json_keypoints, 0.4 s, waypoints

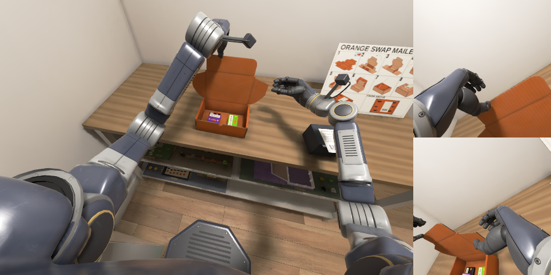R 671 -154 193, 20 96 -18, 98 -20 0, 36, tips 15 21 124, 21 73 125, 4 72 125, -13 72 122, -27 75 109. L 693 75 306, 57 -1 -82, -82 3 -57, 35, tips 15 -22 125, 21 -72 125, 4 -72 126, -13 -73 122, -28 -74 109. Base. Head 12 53. Camera 107 14 540, 59 12 -80, 20 -98 0
{"right": {"points": [647.3, -269.7, 213.8, 643.9, -148.3, 192.7, 699.0, -159.8, 192.8], "thumb": [15.3, 21.1, 124.0], "index": [21.0, 72.8, 125.1], "middle": [4.0, 72.0, 125.4], "ring": [-12.7, 72.1, 121.9], "little": [-27.4, 74.6, 109.2]}, "left": {"points": [624.3, 76.4, 404.4, 670.4, 75.5, 290.3, 715.3, 74.0, 321.6], "thumb": [15.3, -22.3, 124.7], "index": [21.0, -72.0, 125.3], "middle": [4.4, -72.1, 125.5], "ring": [-12.6, -72.6, 121.9], "little": [-27.5, -73.8, 109.0]}, "base": [0.0, 0.0, 0.000], "head": [0.202, 0.921]}

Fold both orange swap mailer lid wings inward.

{"right": {"points": [657.7, -231.2, 207.0, 660.8, -111.2, 185.8, 703.1, -120.0, 185.9], "thumb": [15.4, 27.2, 124.0], "index": [21.0, 65.8, 125.1], "middle": [4.0, 63.4, 125.4], "ring": [-12.7, 61.9, 121.9], "little": [-27.4, 66.2, 109.2]}, "left": {"points": [619.1, 77.1, 359.2, 672.0, 75.1, 249.9, 703.5, 74.2, 271.9], "thumb": [15.4, -31.2, 124.7], "index": [21.0, -63.5, 125.3], "middle": [4.4, -63.6, 125.5], "ring": [-12.6, -62.4, 121.9], "little": [-27.5, -65.2, 109.0]}}
